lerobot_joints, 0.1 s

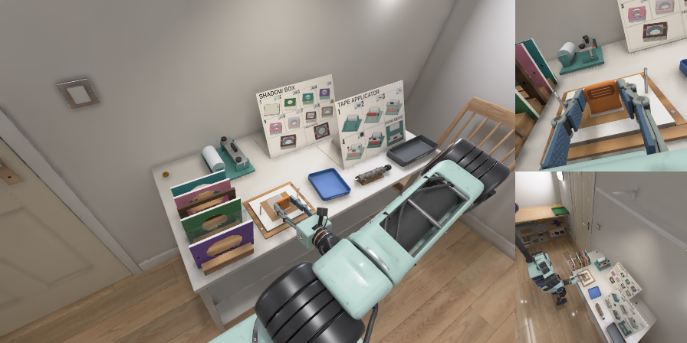R joints 84 74 12 128 108 69 -25, 392 -240 65, 97 1 -26, 1 -100 0, 57. Torso joints 428. Base. Head -29 46. Camera -10 96 766, 61 -33 -72, -48 -88 0
{"j1.pos": 84.1, "j2.pos": 74.4, "j3.pos": 11.5, "j4.pos": 128.0, "j5.pos": 108.2, "j6.pos": 69.3, "j7.pos": -25.1, "grip.pos": 41, "t1.pos": 428.3, "forward.pos": 0.0, "left.pos": 0.0, "turn_left.pos": 0.0, "pan.pos": -28.6, "tilt.pos": 45.8}

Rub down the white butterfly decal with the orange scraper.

{"j1.pos": 82.0, "j2.pos": 74.0, "j3.pos": 13.9, "j4.pos": 127.4, "j5.pos": 111.7, "j6.pos": 68.0, "j7.pos": -25.0, "grip.pos": 33, "t1.pos": 428.3, "forward.pos": 0.0, "left.pos": 0.1, "turn_left.pos": 0.0, "pan.pos": -28.6, "tilt.pos": 45.8}
